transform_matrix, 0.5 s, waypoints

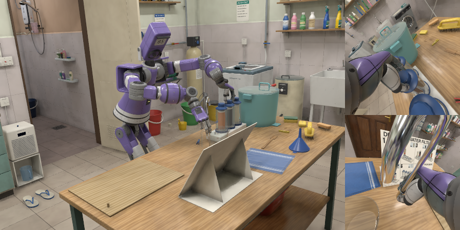R 607 -294 178, 21 18 -96, 60 -80 -1, 12, tips 14 31 124, 24 57 126, 5 57 125, -10 43 56. L 568 169 227, 0 0 -100, -36 -93 0, 38, tips 15 -20 124, 24 -73 125, 6 -73 125, -10 -40 65. Base. Camera 1233 -1778 742, -47 84 -28, 88 48 -5
right matrix: 0.768 0.603 0.215 0.607 0.576 -0.798 0.177 -0.294 0.278 -0.012 -0.960 0.178; gripper: 0.012; thumb: 0.014 0.031 0.124; index: 0.024 0.057 0.126; middle: 0.005 0.057 0.125; ring: -0.010 0.043 0.056
left matrix: 0.934 -0.357 0.001 0.568 -0.357 -0.934 0.001 0.169 0.000 -0.001 -1.000 0.227; gripper: 0.038; thumb: 0.015 -0.020 0.124; index: 0.024 -0.073 0.125; middle: 0.006 -0.073 0.125; ring: -0.010 -0.040 0.065
base: 0.000 0.000 0.000

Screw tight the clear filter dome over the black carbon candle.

right gripper: 0.000; thumb: 0.015 0.047 0.119; index: 0.022 0.048 0.122; middle: 0.006 0.050 0.123
left matrix: 0.590 -0.808 0.001 0.568 -0.808 -0.590 0.002 0.170 -0.001 -0.002 -1.000 0.227; gripper: 0.021; thumb: 0.017 -0.044 0.118; index: 0.022 -0.060 0.122; middle: 0.005 -0.061 0.122; ring: -0.010 -0.040 0.059
